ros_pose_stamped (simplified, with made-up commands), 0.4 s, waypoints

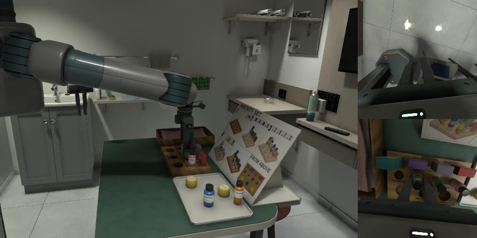R 672 -201 56, 0 0 -100, -38 -92 0, 29. L 380 376 133, 0 0 -100, 100 4 0, 22. Base. Camera -17 -1094 525, 57 77 -28, 81 -59 2
right_pose: {position: {x: 0.6721, y: -0.2009, z: 0.0564}, orientation: {x: -0.981, y: 0.194, z: -0.002, w: 0.001}}
right_gripper: {position: 0.0288}
left_pose: {position: {x: 0.3798, y: 0.3762, z: 0.1325}, orientation: {x: -0.693, y: -0.721, z: 0.002, w: 0.000}}
left_gripper: {position: 0.0216}
base: {forward: 0.0000, left: 0.0000, turn_left: 0.000}

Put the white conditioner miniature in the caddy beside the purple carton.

right_pose: {position: {x: 0.6724, y: -0.2012, z: 0.0555}, orientation: {x: -0.981, y: 0.194, z: 0.003, w: -0.001}}
right_gripper: {position: 0.0438}
left_pose: {position: {x: 0.3802, y: 0.3760, z: 0.1323}, orientation: {x: -0.693, y: -0.721, z: 0.002, w: 0.000}}
base: {forward: 0.0000, left: -0.0001, turn_left: 0.000}
